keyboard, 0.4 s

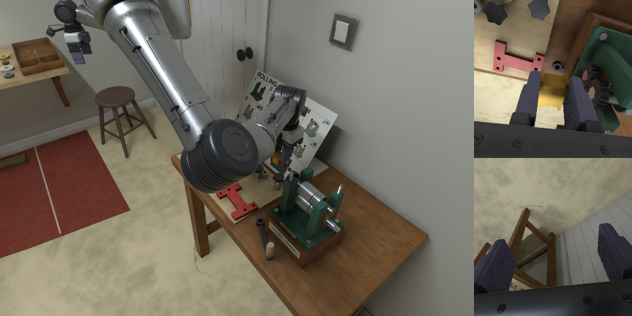R -644 479 1161, 0 100 0, -11 0 99, 94. L 133 545 624, 0 100 0, 65 0 -76, 29. Base. Camera 767, 0 67 74, 100 0 0

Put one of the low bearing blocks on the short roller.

L> d37 r34 s64 e4 x29
